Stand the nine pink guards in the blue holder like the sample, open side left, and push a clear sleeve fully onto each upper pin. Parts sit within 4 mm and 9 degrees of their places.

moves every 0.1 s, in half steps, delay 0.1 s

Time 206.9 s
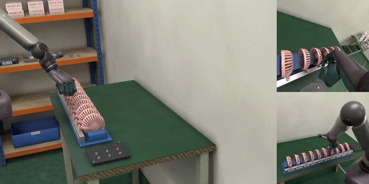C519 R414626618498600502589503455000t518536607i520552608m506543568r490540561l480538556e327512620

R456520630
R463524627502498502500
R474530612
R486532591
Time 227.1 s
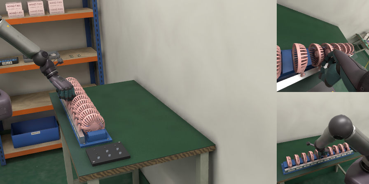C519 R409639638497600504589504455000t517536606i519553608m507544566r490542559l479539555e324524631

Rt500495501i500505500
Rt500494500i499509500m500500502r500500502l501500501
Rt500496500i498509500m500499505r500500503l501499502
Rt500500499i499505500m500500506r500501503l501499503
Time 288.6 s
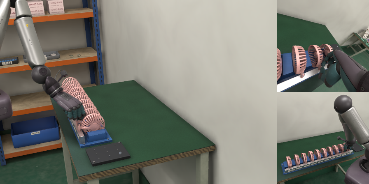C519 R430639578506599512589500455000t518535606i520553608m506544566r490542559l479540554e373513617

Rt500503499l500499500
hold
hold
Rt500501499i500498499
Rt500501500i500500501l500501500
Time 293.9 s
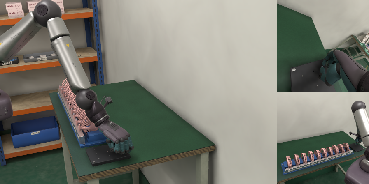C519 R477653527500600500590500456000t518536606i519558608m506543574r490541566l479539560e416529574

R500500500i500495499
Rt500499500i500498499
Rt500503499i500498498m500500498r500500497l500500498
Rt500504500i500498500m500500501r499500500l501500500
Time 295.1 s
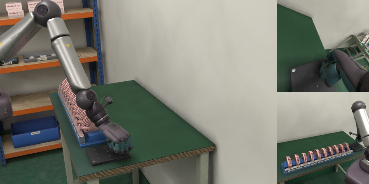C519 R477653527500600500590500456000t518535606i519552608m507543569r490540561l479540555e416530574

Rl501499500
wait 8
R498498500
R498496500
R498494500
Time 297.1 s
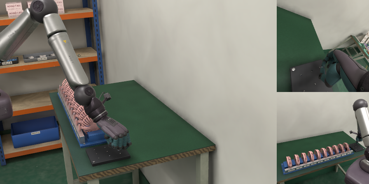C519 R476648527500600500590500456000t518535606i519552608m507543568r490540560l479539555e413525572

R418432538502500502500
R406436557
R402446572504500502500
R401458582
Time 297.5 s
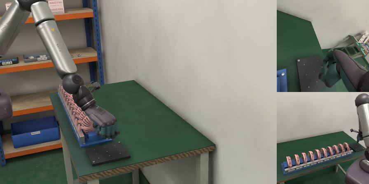C519 R464638532499600500590501456000t517535606i519552608m507543568r490540560l479539555e402513576

R402468588504500504500e416458572
R406480595504500504500e419470580
R413490600e423480580
R428502591504502502500e438492574
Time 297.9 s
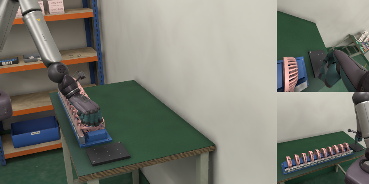C519 R449632546498600502590503456000t517535606i519552608m507543568r490540560l479539555e388506587

R448512579e457504566
R470518557502500502500e480512552
R488520539e498516540
R498516520e506514523
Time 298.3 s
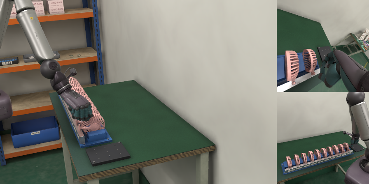C519 R439633560497600503589504455000t518535606i519552608m507543568r490540560l479539555e380506599

R499510508e505508511
Re502502502
hold
hold
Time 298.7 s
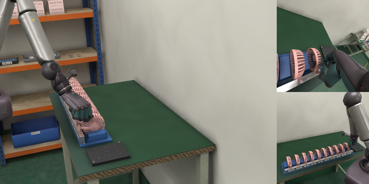C519 R439635562497600504589505455000t517535606i519552608m507543568r490540560l479539555e381508602

hold
hold
hold
R500498498
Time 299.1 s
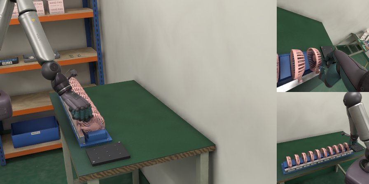C519 R439635562496600504589505455000t517535606i519552608m507543568r490540560l479539555e381508602

hold
hold
hold
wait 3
R488504499
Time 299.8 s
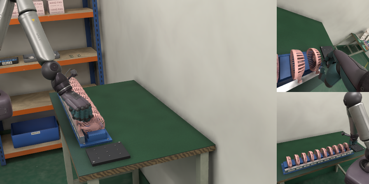C519 R439635562496600504589505455000t517535606i519552608m507543568r490540560l479539555e381507602

R480506500
R478510502
R484510500
R492510501
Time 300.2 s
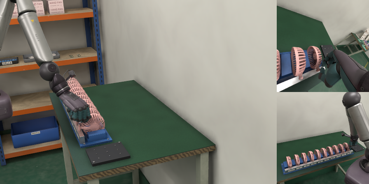C519 R437636563497600504589505455000t517535606i519552608m507543568r490540560l479539555e381508603

R496510500
R498510500
R498508498
R498506498
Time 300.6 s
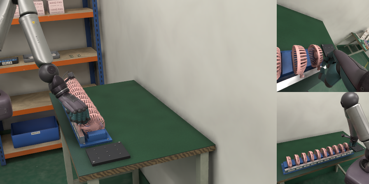C519 R436638563496600504589505456000t517535606i519552608m507543568r490540560l479539555e382510605

hold
Rl500499500
hold
hold
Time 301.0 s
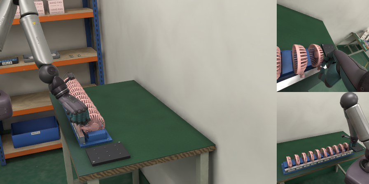C519 R436638563497600504589505455000t517535606i519552608m507543568r490540560l479539555e382511606

Rl500500501
R500504498
R498506498t500503499e505508509
R498506500e507510511
R498506500e505508509
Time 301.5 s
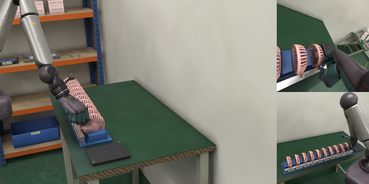C519 R436639563496600504589505455000t517535606i519552608m507543568r490540560l479539556e383511606

R500506498e505508507
Re506506505
hold
Rl501499500
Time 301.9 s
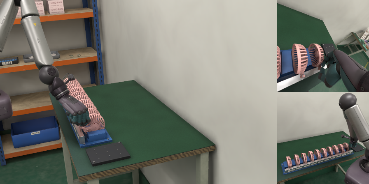C519 R436639563497600504589505455000t517535606i519552608m507543568r490540560l479539556e383512607

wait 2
Rt500502499i500498499
R498502500t500500501i500499500l500501500
Rt500498500i500502500
Rt500495500i500505500
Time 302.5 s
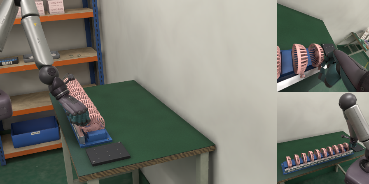C519 R436639563497600504589505455000t517534606i519552608m507543568r490540560l479538556e384512607

Rt500493501i499510500m500500502r500500502l500500501
Rt500497500i498511500m500500504l500500502
Rt500502500i498508500m500500505l500500503
Ri499503500m500500504r500500502
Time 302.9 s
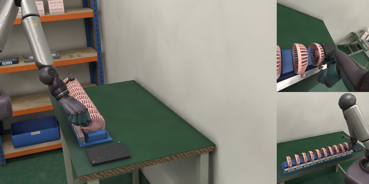C519 R436640563497600504589505455009t517529607i518562607m507543570r490540562l478538557e384512608

Ri500499501r500500502
R500498498m500500502r500500502l501501501
R500490498i500498500r500500502
R500478498r500500502
R492448495
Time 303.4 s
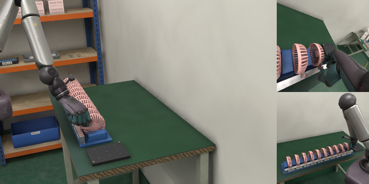C519 R436640563496600504589505455006t517532607i518563608m507543574r490540564l479539559e383512607

R481410492
R467386487
R454382483
R450398483
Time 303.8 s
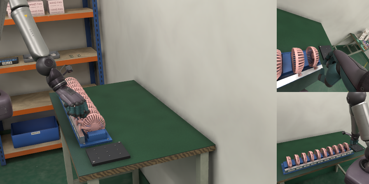C519 R434628562497600504589504455006t517532607i518562608m507543574r490540566l479539559e371501597

R455428485e382458401
R467456489
R479478492
R486488495
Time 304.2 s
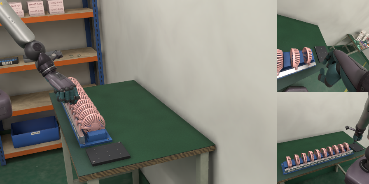C519 R427614560497600504589505456006t517532607i518562608m507543574r490540566l479539559e350492581

R492494497
hold
hold
hold
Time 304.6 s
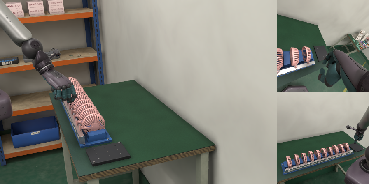C519 R425612559497600504589505455006t517532607i518562608m507543574r490540566l479539559e346491577

hold
hold
hold
hold
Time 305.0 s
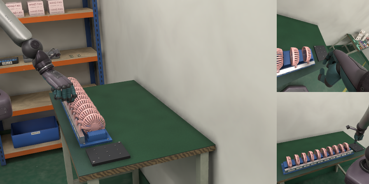C519 R425612559496600504589505455006t517532607i518562608m507543574r490540566l479539559e346491577

hold
hold
hold
hold
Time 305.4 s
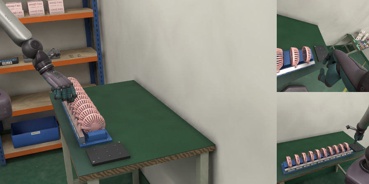C519 R425612559496600504589505455006t517532607i518562608m507543574r490540566l479539559e346491577

done
